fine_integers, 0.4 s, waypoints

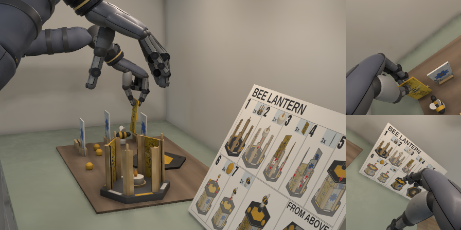R 555 -279 314, 0 0 -100, 100 0 0, 96, tips 15 -12 123, 21 106 124, 4 106 125, -13 107 122, -28 104 102. L 710 440 130, 0 0 -100, -100 -6 0, 0, tips 15 -39 124, 23 -52 125, 6 -53 125, -10 -40 63, -21 -39 57. Camera 386 -1223 470, 25 94 -22, 97 -26 -1
55458,-27917,31403,-22207,-22214,16,9600,1494,-1203,12307,2111,10564,12424,395,10632,12533,-1254,10667,12163,-2815,10435,10223,71050,44041,12980,22850,-21550,60,0,1485,-3883,12353,2327,-5244,12523,590,-5267,12541,-960,-3971,6321,-2070,-3884,5698

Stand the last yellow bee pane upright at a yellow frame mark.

55429,-27937,31418,-22184,-22238,8,9600,1492,-1200,12307,2112,10562,12425,393,10631,12533,-1256,10666,12164,-2816,10434,10224,70438,40362,20998,19976,-23921,187,0,1598,-4899,11967,2194,-4731,12334,605,-4750,12222,-949,-3959,5823,-2042,-3897,5317
